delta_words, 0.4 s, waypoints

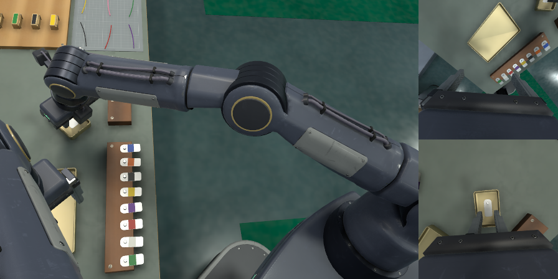R -206 691 407, -21 96 17, 63 0 77, 26. L -167 541 130, 0 100 0, 67 0 74, 110. Camera 726, 14 87 48, 99 -16 0

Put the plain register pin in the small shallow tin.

R right 12 up 70 near 10 tipaway 0 open 18 L right 1 tipaway 0
